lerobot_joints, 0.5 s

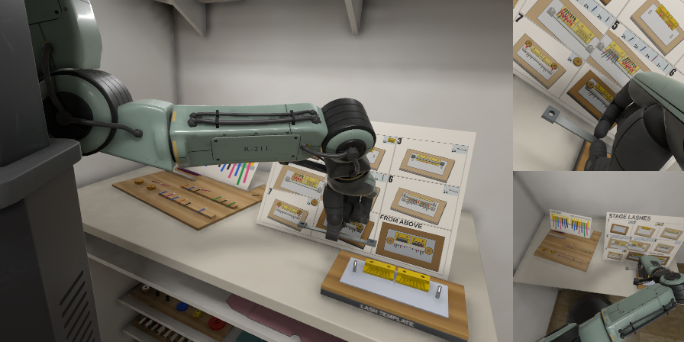R joints 91 5 88 32 -73 -59, 187 -470 71, 1 1 -100, 81 -58 0, 0, tips 22 42 129, 25 65 131, 8 53 78, -14 51 69. Torso joints 826. Base. Camera -353 -259 384, 94 -8 -32, -8 -100 3
{"j1.pos": 90.9, "j2.pos": 5.2, "j3.pos": 88.0, "j4.pos": 31.8, "j5.pos": -73.2, "j6.pos": -59.1, "grip.pos": 0, "thumb_x.pos": 22.1, "thumb_y.pos": 42.2, "thumb_z.pos": 129.3, "index_x.pos": 24.9, "index_y.pos": 65.3, "index_z.pos": 131.3, "middle_x.pos": 8.4, "middle_y.pos": 53.1, "middle_z.pos": 77.6, "ring_x.pos": -13.6, "ring_y.pos": 50.5, "ring_z.pos": 69.4, "t1.pos": 825.7, "forward.pos": 0.0, "left.pos": 0.0, "turn_left.pos": 0.0}

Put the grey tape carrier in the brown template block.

{"j1.pos": 100.1, "j2.pos": 17.3, "j3.pos": 71.1, "j4.pos": 34.3, "j5.pos": -74.4, "j6.pos": -70.8, "grip.pos": 0, "thumb_x.pos": 23.1, "thumb_y.pos": 47.4, "thumb_z.pos": 127.1, "index_x.pos": 25.7, "index_y.pos": 60.8, "index_z.pos": 129.1, "middle_x.pos": 8.4, "middle_y.pos": 53.1, "middle_z.pos": 77.5, "ring_x.pos": -13.6, "ring_y.pos": 50.6, "ring_z.pos": 69.3, "t1.pos": 825.7, "forward.pos": 0.0, "left.pos": 0.0, "turn_left.pos": 0.0}
